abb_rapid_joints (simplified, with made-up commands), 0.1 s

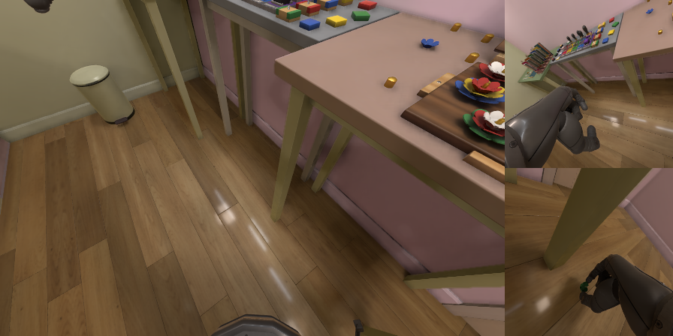R joints 39 28 -107 51 -151 56 15, 146 -369 58, 0 0 -100, -41 -91 0, 10, tips 15 29 124, 15 65 125, 6 43 71, -10 41 63, -21 40 56. L joints 145 43 -51 108 96 -116 55, 482 182 968, -1 0 -100, -98 20 0, 20, tips 16 -22 107, 17 -71 108, 6 -44 74, -10 -41 66, -21 -39 60. Torso joints 13. Base. Head 3 26. Camera 332 5 1013, 57 5 -82, 4 -100 -3
T_ROB_R: MoveAbsJ [39.2,27.7,-107.3,50.8,-151.0,55.9,15.4], v10, fine, tool0;
T_ROB_R: g_MoveTo 10.1;
T_ROB_R: Set_thumb [15.4,29.1,123.8];
T_ROB_R: Set_index [15.0,65.1,125.1];
T_ROB_R: Set_middle [6.5,43.3,70.7];
T_ROB_R: Set_ring [-9.7,40.8,62.6];
T_ROB_R: Set_little [-21.0,39.7,56.3];
T_ROB_L: MoveAbsJ [144.9,43.4,-51.4,108.4,95.6,-115.6,55.5], v10, fine, tool0;
T_ROB_L: g_MoveTo 20.0;
T_ROB_L: Set_thumb [16.4,-22.5,106.5];
T_ROB_L: Set_index [16.7,-71.4,108.0];
T_ROB_L: Set_middle [6.3,-43.5,73.8];
T_ROB_L: Set_ring [-10.1,-40.6,65.9];
T_ROB_L: Set_little [-21.4,-39.3,59.6];
Set_torso [13.3];
Set_base [0.0,0.0,0.0];
Set_head [2.9,25.7];

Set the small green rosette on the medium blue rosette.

T_ROB_R: MoveAbsJ [39.5,28.4,-107.3,52.3,-151.2,56.5,15.8], v60, fine, tool0;
T_ROB_R: g_MoveTo 8.5;
T_ROB_R: Set_thumb [14.4,30.1,123.8];
T_ROB_R: Set_index [15.1,63.6,124.5];
T_ROB_R: Set_middle [6.4,43.4,71.0];
T_ROB_R: Set_ring [-9.8,40.5,62.9];
T_ROB_R: Set_little [-21.0,39.7,57.3];
T_ROB_L: g_MoveTo 20.2;
T_ROB_L: Set_middle [6.3,-43.5,73.9];
T_ROB_L: Set_ring [-10.2,-40.7,65.4];
T_ROB_L: Set_little [-21.1,-39.3,59.6];
Set_base [0.0,0.2,0.0];
Set_head [3.0,25.7];
